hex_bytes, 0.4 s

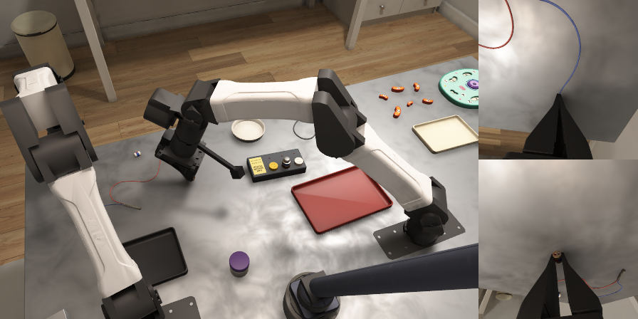R -108 706 537, -34 94 9, -26 0 -96, 11. L -380 707 545, -1 100 2, -95 0 -32, 0. Camera 719, 1 77 64, 100 -1 0

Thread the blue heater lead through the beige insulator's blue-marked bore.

7F58118027FC7D9866E628157E17F68467FC822FFF
